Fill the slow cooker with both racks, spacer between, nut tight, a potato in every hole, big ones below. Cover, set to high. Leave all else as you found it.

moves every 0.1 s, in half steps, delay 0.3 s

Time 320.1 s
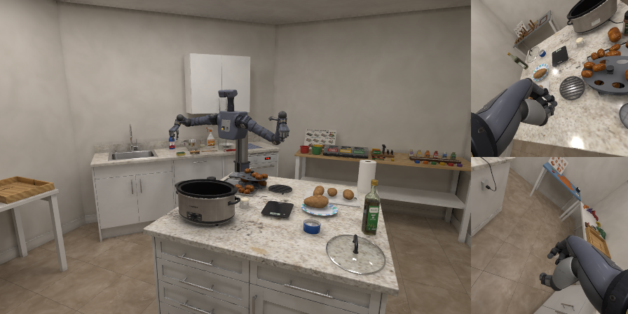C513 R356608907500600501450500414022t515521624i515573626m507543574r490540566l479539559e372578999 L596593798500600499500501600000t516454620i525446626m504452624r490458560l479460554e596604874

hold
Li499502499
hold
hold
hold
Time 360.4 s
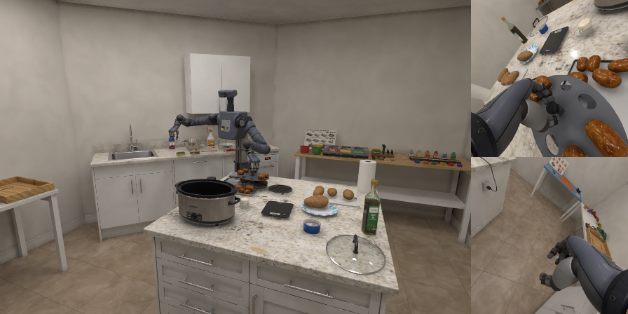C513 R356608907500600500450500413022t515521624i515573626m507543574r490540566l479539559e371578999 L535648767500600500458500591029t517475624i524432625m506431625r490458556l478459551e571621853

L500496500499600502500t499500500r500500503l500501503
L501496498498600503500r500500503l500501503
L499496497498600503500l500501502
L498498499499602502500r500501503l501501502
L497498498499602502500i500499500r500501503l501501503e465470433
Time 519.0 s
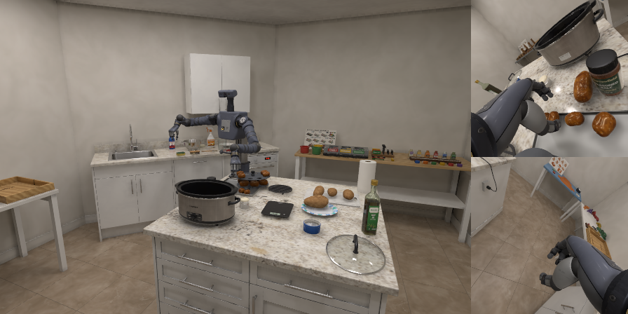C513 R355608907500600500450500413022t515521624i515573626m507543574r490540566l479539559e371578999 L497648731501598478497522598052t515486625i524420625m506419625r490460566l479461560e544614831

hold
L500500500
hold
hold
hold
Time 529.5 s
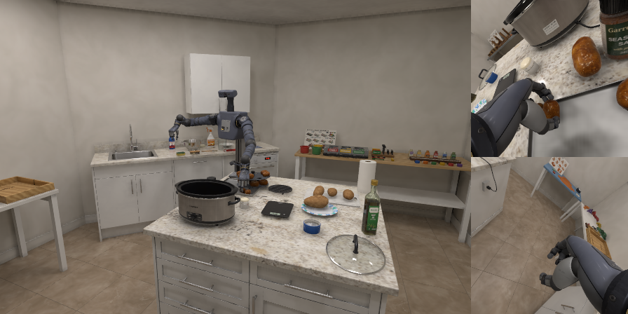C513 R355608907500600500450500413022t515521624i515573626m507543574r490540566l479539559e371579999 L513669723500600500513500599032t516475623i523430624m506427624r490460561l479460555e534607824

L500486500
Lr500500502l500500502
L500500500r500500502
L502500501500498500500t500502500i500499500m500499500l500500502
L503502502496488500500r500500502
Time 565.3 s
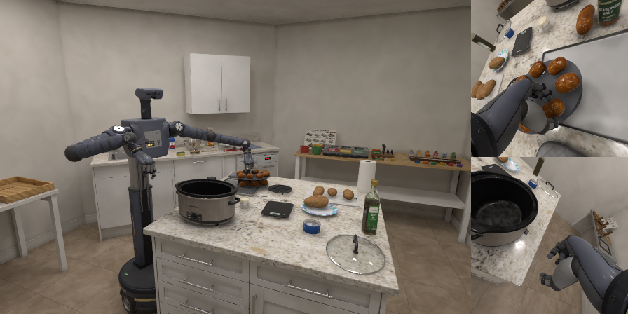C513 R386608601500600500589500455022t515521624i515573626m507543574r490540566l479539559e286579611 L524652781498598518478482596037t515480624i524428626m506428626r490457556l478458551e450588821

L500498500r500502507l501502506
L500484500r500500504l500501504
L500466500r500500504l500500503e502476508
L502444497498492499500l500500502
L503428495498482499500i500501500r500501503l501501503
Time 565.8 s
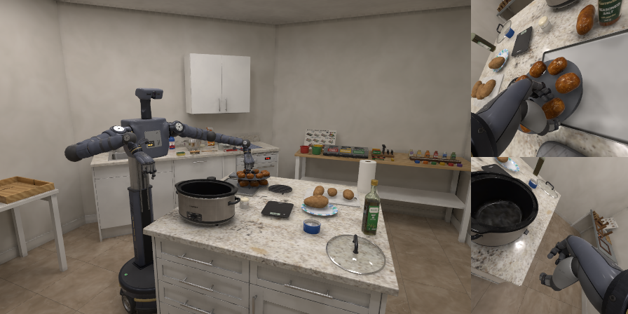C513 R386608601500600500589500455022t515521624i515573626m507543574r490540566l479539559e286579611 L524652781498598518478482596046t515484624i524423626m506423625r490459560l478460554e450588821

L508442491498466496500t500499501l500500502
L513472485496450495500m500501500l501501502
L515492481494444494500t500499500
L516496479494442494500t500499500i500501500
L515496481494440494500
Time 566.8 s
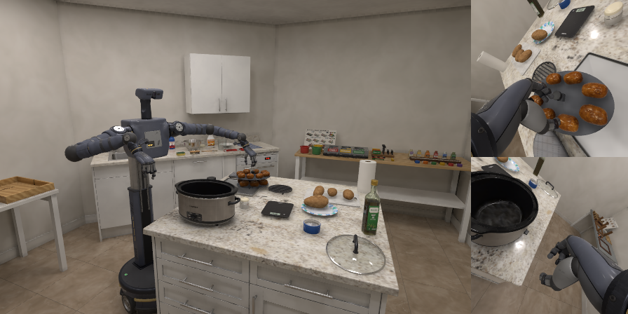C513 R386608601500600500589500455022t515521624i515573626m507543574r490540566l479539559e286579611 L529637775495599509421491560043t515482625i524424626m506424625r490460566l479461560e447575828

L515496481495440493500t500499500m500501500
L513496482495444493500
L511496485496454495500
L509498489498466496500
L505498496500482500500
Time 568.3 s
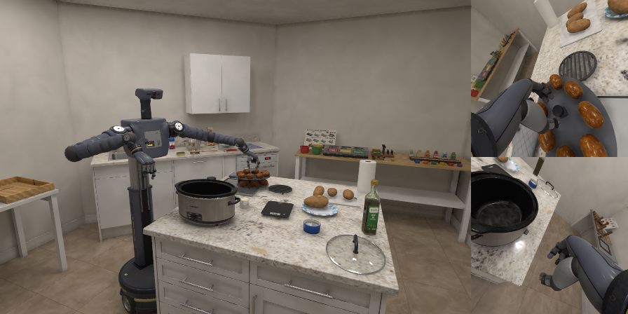C513 R386608601500600500589500455022t515521624i515573626m507543574r490540566l479539559e286579611 L535642767500600500401500483041t516481625i524425626m506426625r490460566l479461560e452590818

L497528501
L498516499
hold
hold
Lt499496500i500505500m500504500
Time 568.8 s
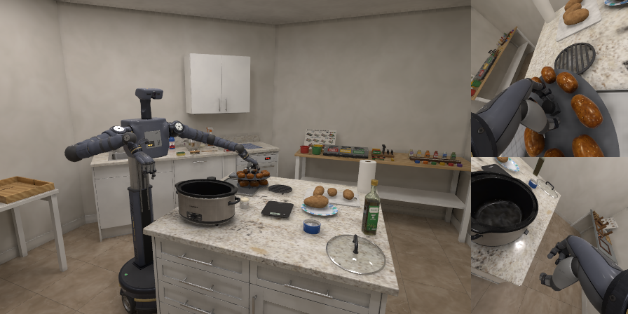C513 R386608601500600500589500455022t515521624i515573626m507543574r490540566l479539559e286579611 L535653767500600500401500483041t516481625i524425626m506426625r490460566l479461560e451595816

Lt499495500i500506500m500505500
Lt500495500i500506500m500505500
Lt500495500i500506500m500505500
Lt500495500i500506500m500505500
Lt500495500i500506500m500505500
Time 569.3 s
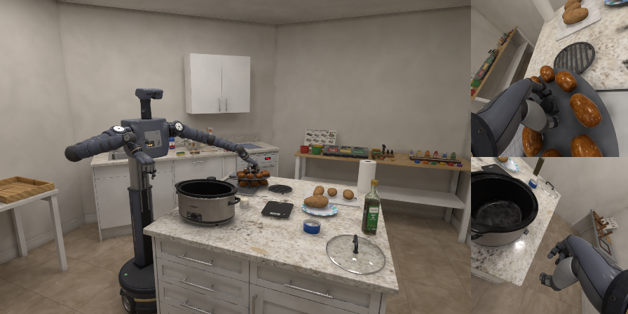C513 R386608601500600500589500455022t515521624i515573626m507543574r490540566l479539559e286579611 L535654767500600500401500483033t515478625i524430626m506429625r490460566l479461560e451595816

Lt500495500m500505500
Lt500495500i499501500m500503500
Lt500494498i499505498m500503498
Lt502482494i498511497m500509496r500500498l500500498
Lt503471488i498518494m499515493r500500497
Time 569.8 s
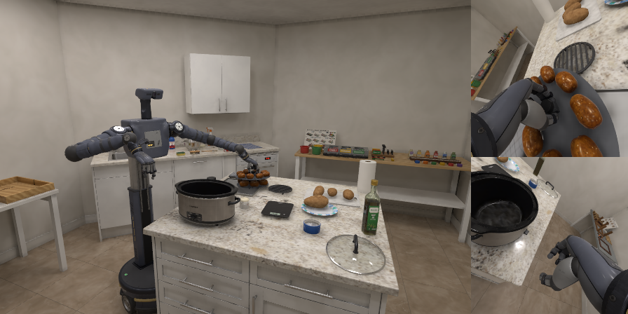C513 R386608601500600500589500455022t515521624i515573626m507543574r490540566l479539559e286579611 L536654767500600500401500483021t515472625i524435626m506435626r490460566l479461560e451595816

Lt504468486i497519493m499516493l501500497
Lt504468486i497519493m499516493r500500497l501500497
Lr500500497
Ll500500497
Lr499500497
L500498500
L500490500r500499497l500499498
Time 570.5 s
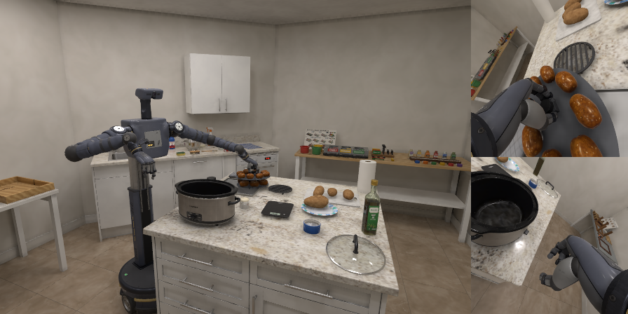C513 R386608601500600500589500455022t515521624i515573626m507543574r490540566l479539559e286579611 L535654767500600500401500483018t515469624i524437626m506436625r491460561l479461555e451595816

L500480500
L500472500
L500462500t503468486r499499499l500499499
L498456499
L497460498
Lr500499499l500499499
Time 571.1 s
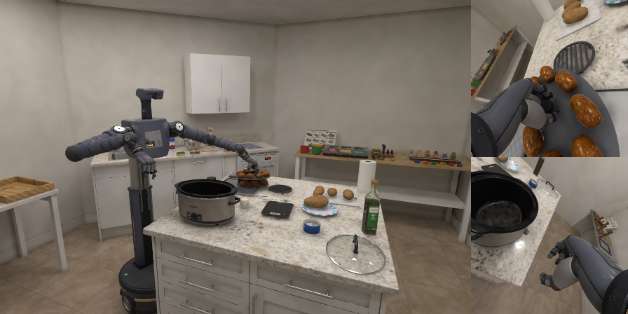C513 R387608601499600500589501455022t515521624i515573626m507543574r490540566l479539559e286579611 L536653767499600501401499483018t515470624i524437626m506437625r491459557l479460553e451595816

L497470498
L497472501
hold
hold
hold
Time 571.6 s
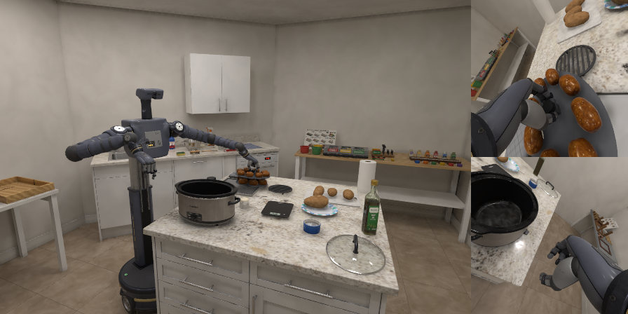C513 R386608601499600500589500455022t515521624i515573626m507543574r490540566l479539559e286579611 L536649767499600501401500483016t515469624i524438625m505438625r490458556l478459551e451593817

hold
hold
hold
hold
L494480499
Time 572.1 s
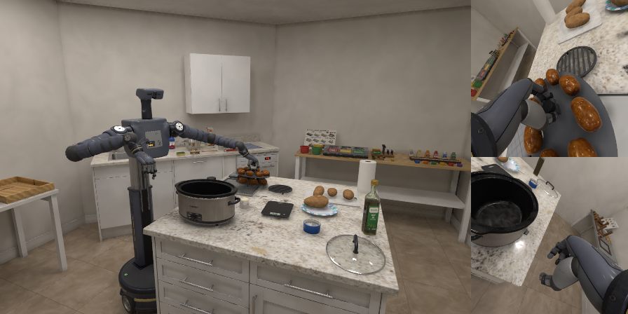C513 R387608601499600500589500455022t515521624i515573626m507543574r490540566l479539559e286579611 L536648767500600500401500483016t515469624i524438625m505437625r490458556l478459551e451592817

L494470499
L495456497501500498500
L494440499501500494500
L492432498501500494500
L492426498503500495500
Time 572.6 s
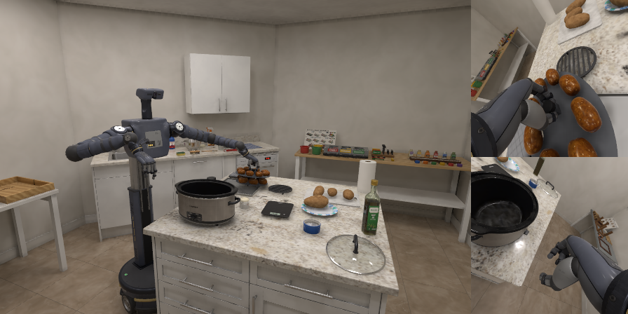C513 R387608601499600500589501455022t515521624i515573626m507543574r490540566l479539559e286579611 L536647767500600500401500483016t515469624i524438625m505437625r490458556l478459551e451592818

L492424493503500495500e504476505
L492424486501500494500e507480500
L491428476501502494500e510490490
L490434462502504497500e513506477
L491438448501504498500e517516466
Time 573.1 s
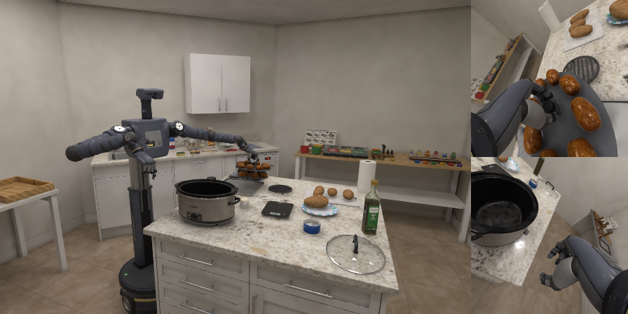C513 R386608601499600500589500455022t515521624i515573626m507543574r490540566l479539559e286579611 L536632766505600502402505483016t515469624i524438625m505437625r490458556l478459551e452587819

L491446439501504498500e522516457
L490452434501504498500e524516451
L489456431501506498500e523512449
L491454432498506499500
L490454434498506499500
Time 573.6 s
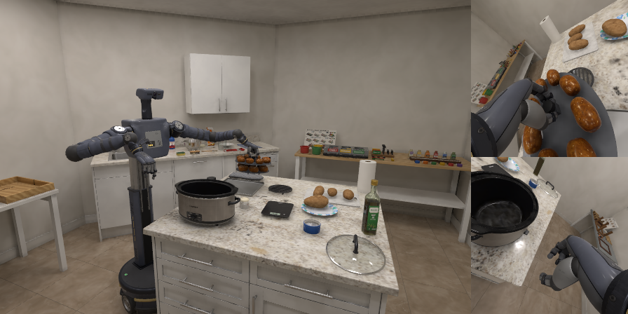C513 R386608601499600500589500455022t515521624i515573626m507543574r490540566l479539559e286579611 L535619756508600503401508486016t514469624i524438625m505437625r490458556l478459551e456589812

L488454433
L484456431500504500500
L484458431500506500500
L482458432501508498500
L478460434499506497500
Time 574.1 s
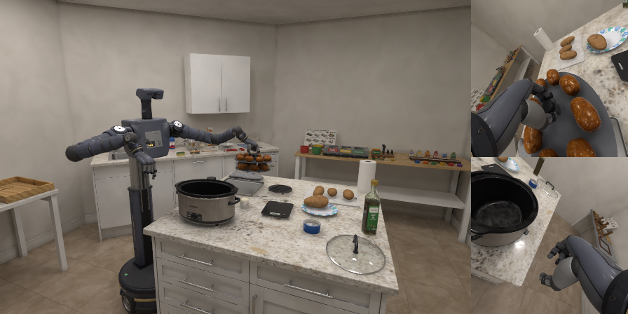C513 R387608601499600500589500455022t515521624i515573626m507543574r490540566l479539559e286579611 L534611737508600502401508491016t514469624i524438625m505437625r490458556l478459551e462592797

L474460434498506499500
L472464433500508500500
L469464434500508500500
L466466434499508497500
L464468435499506497500
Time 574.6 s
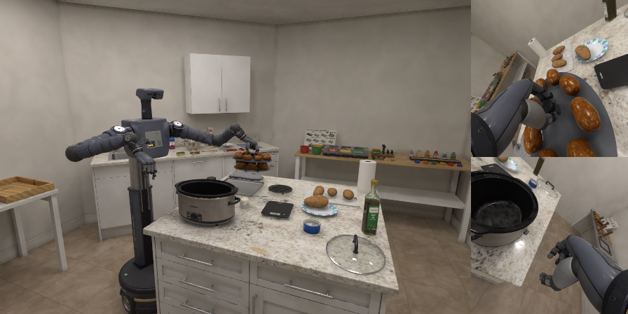C513 R387608601499600500589501455022t515521624i515573626m507543574r490540566l479539559e286579611 L530605719508600502400508496016t514469624i524438625m505437625r490458556l478459551e465591782

L463470437500506500500e501490454
L459472439500508500500e500490456
L456474440500508500500e498492460
L456474440498508499500e497492457
L455476442500508500500e495494458
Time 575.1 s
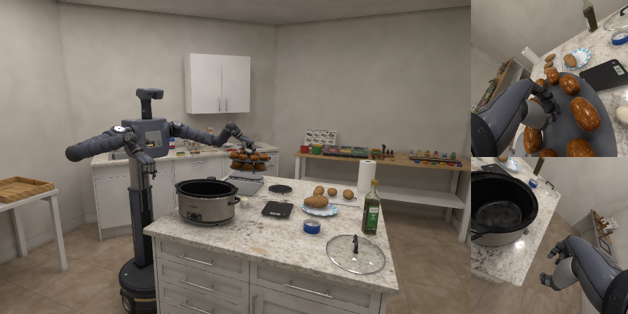C513 R386608601499600500589501455022t515521624i515573626m507543574r490540566l479539559e286579611 L523601701509600502400509503016t514469624i524438625m505437625r490458556l478459551e466590768

L452476442500508500500e493494457
L450478443500508500500e493492457
L450478443500508500500e492490458
L449478445500506500500e489492459
L448478447498506499500e489490459
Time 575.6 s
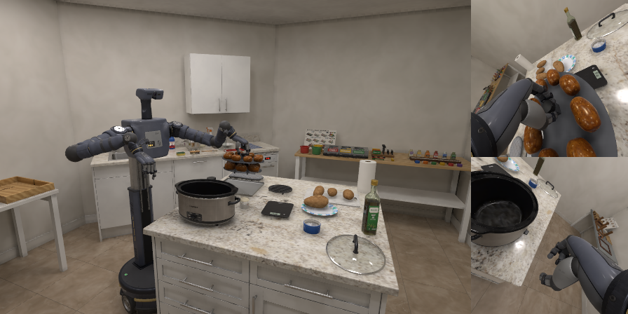C513 R386608601499600500589501455022t515521624i515573626m507543574r490540566l479539559e286579611 L512598684509600501401508511016t514469624i524438625m505437625r490458556l478459551e465589756

L447480448500508500500
L447480448500508500500
L444480449500508500500
L443482451500508500500
L442482453498508499500
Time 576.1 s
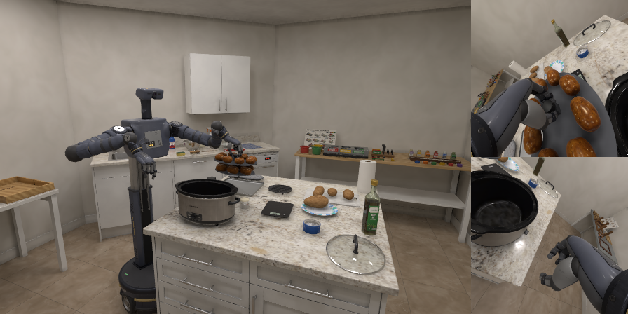C513 R386608601499600500589501455022t515521624i515573626m507543574r490540566l479539559e286579611 L500597669508600500402508518016t514469624i524438625m505437625r490458556l478459551e462588744

L441484454498506499500
L441484454501506498500e480490463
L440484456500508500500e488476470
L440484456500508500500e493462475
L440484456500506500500e491456472
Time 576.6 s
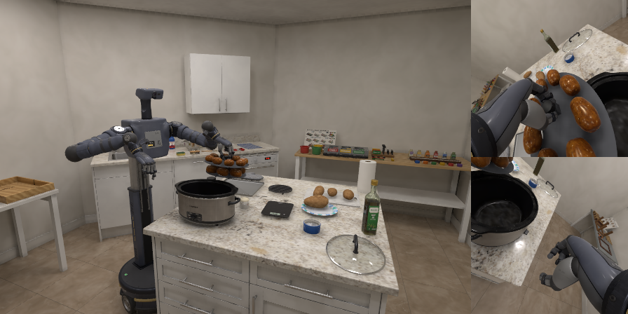C513 R386608601499600500589501455022t515521624i515573626m507543574r490540566l479539559e286579611 L486596654509600499403509524016t514469624i524438625m505437625r490458556l478459551e457587733

L442484457500506500500e489452471
L442482457498506499500e482462464
L443482458498506499500e474480462
L449482461500508500500e473484463
L456484468500506500500
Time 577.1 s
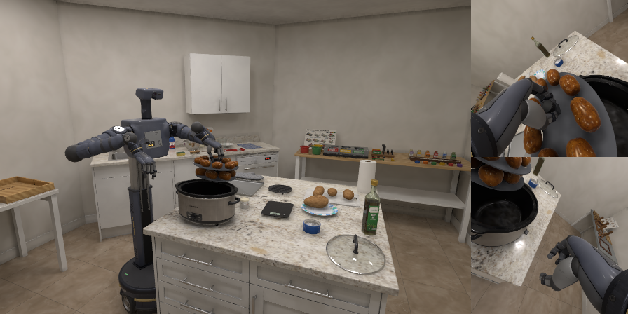C513 R386608601499600500589500455022t515521624i515573626m507543574r490540566l479539559e286579611 L471597641509600500405508531016t514469624i524438625m505437625r490458556l478459551e454579725

L466484478
L475484488498502499500
L486484496
hold
hold
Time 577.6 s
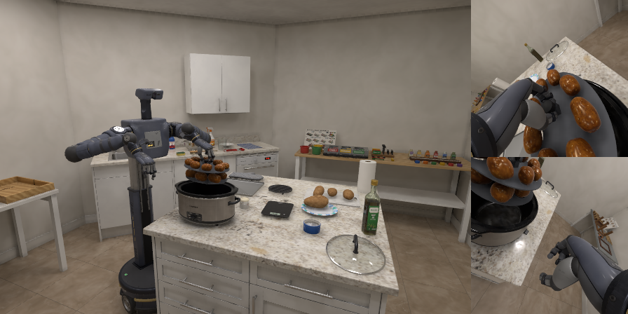C513 R386608600499600500589500455022t515521624i515573626m507543574r490540566l479539559e286579611 L459596630509600499407508536016t514469624i524438625m505437625r490458556l478459551e447576716

hold
hold
hold
L493484505
L491482508
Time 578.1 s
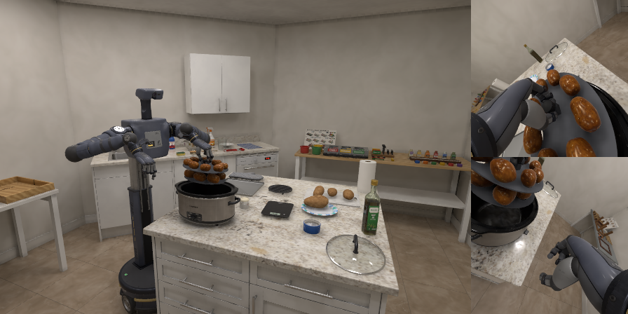C513 R386608601499600500589500455022t515521624i515573626m507543574r490540566l479539559e286579611 L458596630509600498407509536016t514469624i524438625m505437625r490458556l478459551e446576715

hold
hold
hold
hold
hold
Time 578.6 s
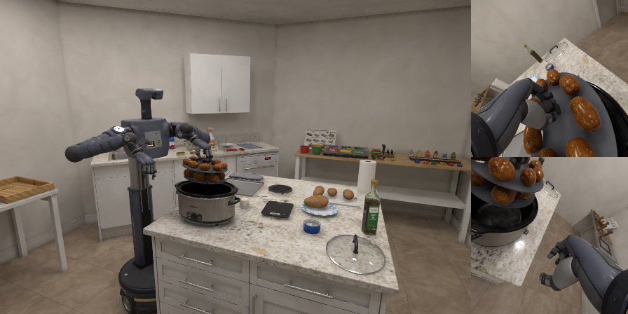C513 R386608600499600500589500455022t515521624i515573626m507543574r490540566l479539559e286579611 L457596630509600498407509536016t514469624i524438625m505437625r490458556l478459551e446576715

L495484504
hold
L495488504
L497502505
L499516506500498500500
L501526505
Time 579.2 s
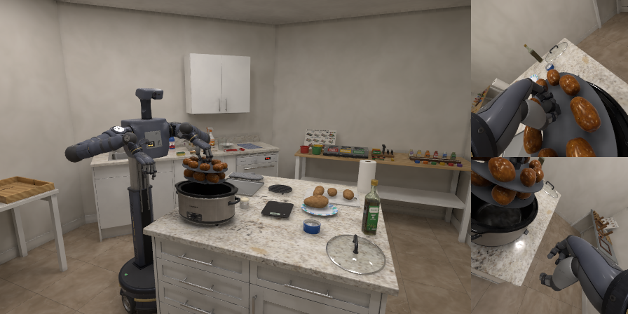C513 R386608600499600500589500455022t515521624i515573626m507543574r490540566l479539559e286579611 L457596630509600498407509536016t514469624i524438625m505437625r490458556l478459551e446576715

L501530505500498500500
L499534506
L495538504
L495538504
L495536504e499520506
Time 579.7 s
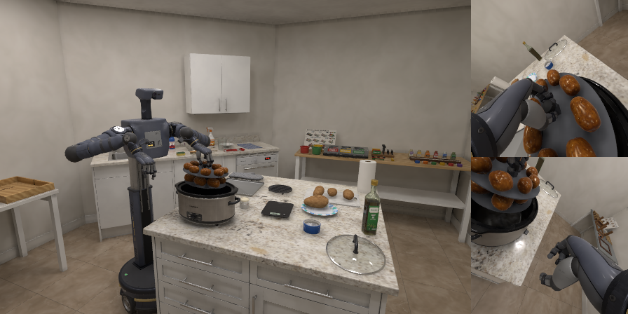C513 R386608600499600500589500455022t515521624i515573626m507543574r490540566l479539559e286579611 L458604630509600499407509535016t514469624i524438625m505437625r490458556l478459551e446581716

L495538504e499518506
L495538504e497522505
L495536504e495522504
L495530504e497516505
L495522504e498510503
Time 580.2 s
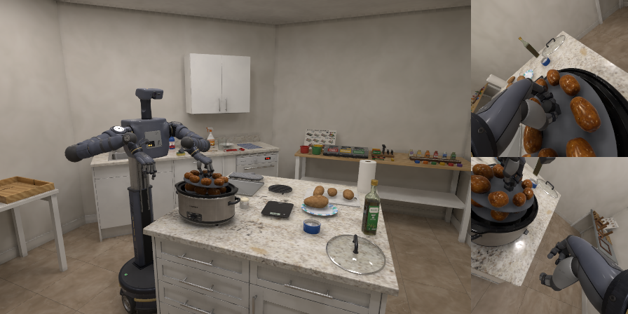C513 R386608600499600500589500455022t515521624i515573626m507543574r490540566l479539559e286579611 L458618630509600499407509535016t514469624i524438625m505437625r490458556l478459551e446589718

L495518504e498510503
L495516504e497510501
L495514504e497508501
L495512504e497508501
L495504504e497506501
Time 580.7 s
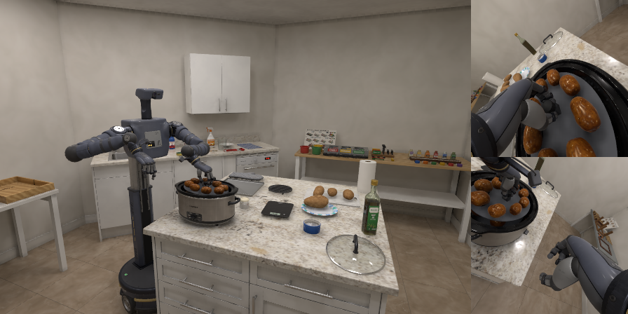C513 R386608600499600500589500455022t515521624i515573626m507543574r490540566l479539559e286579611 L458630630509600499407509535016t514469624i524438625m505437625r490458556l478459551e445594720

L495494504e498500499
L496486502e501494498
Le501496498
Le503494499
hold
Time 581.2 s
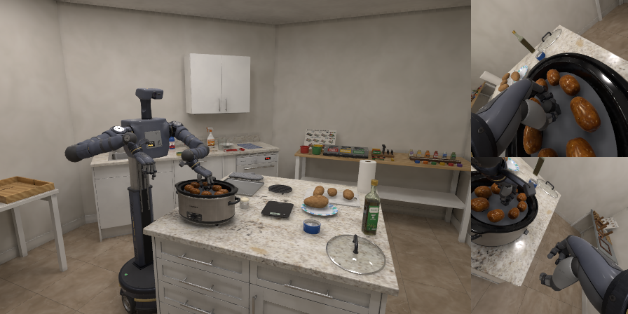C513 R386608600499600500589500455022t515521624i515573626m507543574r490540566l479539559e286579611 L458636631509600499407509535016t514469624i524438625m505437625r490458556l478459551e444597720

hold
hold
hold
hold
L498484503
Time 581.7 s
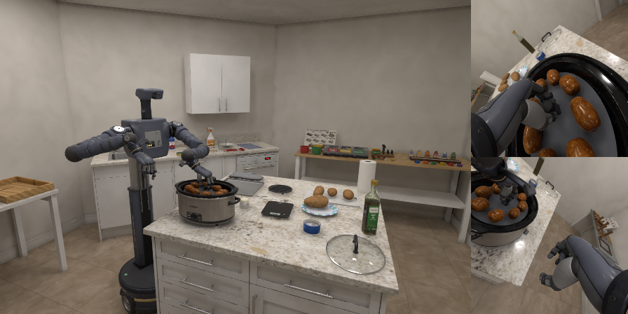C513 R386608600499600500589500455022t515521624i515573626m507543574r490540566l479539559e286579611 L458636631509600499407509535016t514469624i524438625m505437625r490458556l478459551e444597720

hold
hold
L496486502
hold
hold
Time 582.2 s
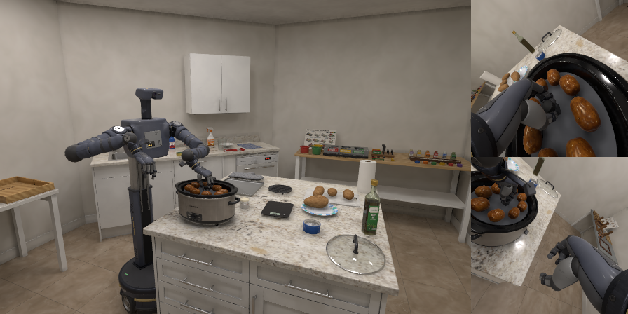C513 R386608600499600500589500455022t515521624i515573626m507543574r490540566l479539559e286579611 L458636631509600499407509535016t514469624i524438625m505437625r490458556l478459551e444597720

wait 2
L495486504
L495490504
L495496504
L496498502
L496496502
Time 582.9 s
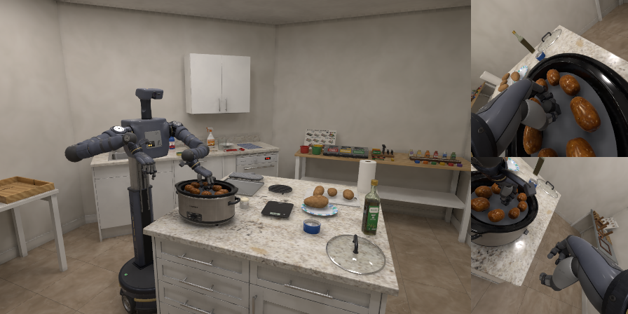C513 R386608600499600500589500455022t515521624i515573626m507543574r490540566l479539559e286579611 L458636630509600499407509535016t514469624i524438625m505437625r490458556l478459551e444597720

L495496504
L494498503
L495498504
L496500502
L496504502
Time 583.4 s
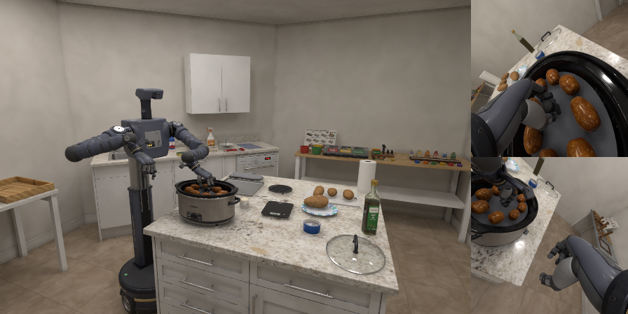C513 R386608600499600500589500455022t515521624i515573626m507543574r490540566l479539559e286579611 L458639630509600499407509535016t515469624i524439625m505437625r490458556l478459551e443598720

L496506502
L499488502500500500500
L499488502502500501500
hold
hold
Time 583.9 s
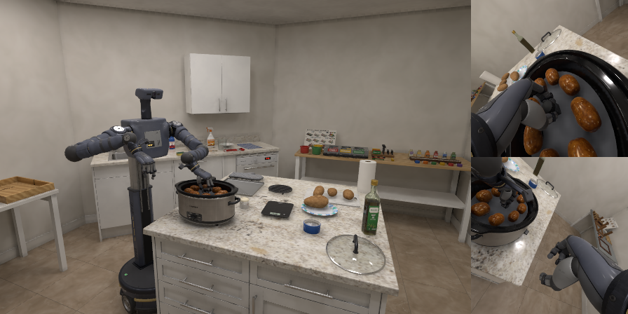C513 R386608601500600500589500455022t515521624i515573626m507543574r490540566l479539559e286579611 L457639630510599498407510535016t515469624i524439625m505437625r490458556l478459551e443599720

hold
hold
L498492503
L498504503t503475491i498512496m500511496
Lt501491498i499504499m500504499
L498504503t500501500i500499500m500499500
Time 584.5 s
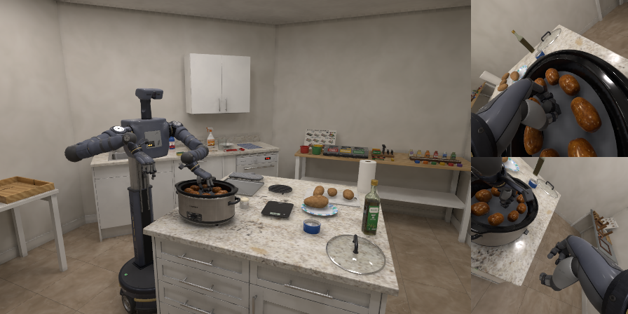C513 R386608601500600500589500455022t515521624i515573626m507543574r490540566l479539559e286579611 L457639630510600499407509535016t515469624i524439625m505437625r490458556l478459551e443599720

Lt500502500i500498500m500498500
Lt500503500i500497500m500497500
Lt500504500i500497500m500496500
Lt500509500i500491500m500491500r500500503l500500503
Lt500507500i499491500m501491500r500501504l500501503
